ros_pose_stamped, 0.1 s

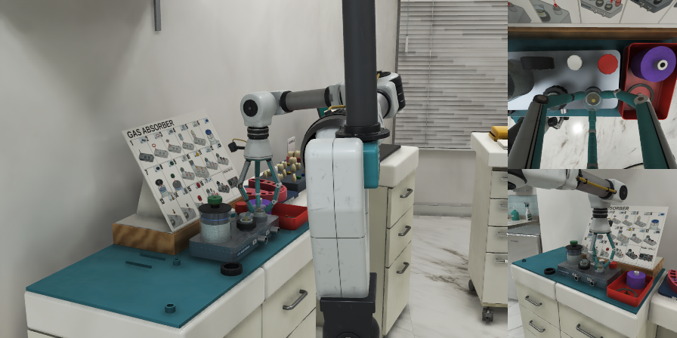R 303 -693 96, 0 0 -100, -71 -70 0, 34, tips 0 -22 199, 20 12 199, -21 12 199. Base. Camera -52 1101 665, 19 -95 -24, -98 -20 -1
pose: {position: {x: 0.3027, y: -0.6931, z: 0.0962}, orientation: {x: -0.923, y: 0.385, z: 0.002, w: 0.000}}
gripper: {position: 0.0340}
thumb: {thumb_x: 0.0000, thumb_y: -0.0220, thumb_z: 0.1994}
index: {index_x: 0.0204, index_y: 0.0122, index_z: 0.1992}
middle: {middle_x: -0.0211, middle_y: 0.0123, middle_z: 0.1989}
base: {forward: 0.0000, left: 0.0000, turn_left: 0.000}

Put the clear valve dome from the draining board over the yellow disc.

pose: {position: {x: 0.3026, y: -0.6928, z: 0.0947}, orientation: {x: -0.923, y: 0.385, z: 0.002, w: 0.000}}
gripper: {position: 0.0343}
thumb: {thumb_x: 0.0000, thumb_y: -0.0229, thumb_z: 0.1993}
index: {index_x: 0.0210, index_y: 0.0128, index_z: 0.1997}
middle: {middle_x: -0.0220, middle_y: 0.0124, middle_z: 0.1989}
base: {forward: 0.0001, left: 0.0001, turn_left: 0.000}
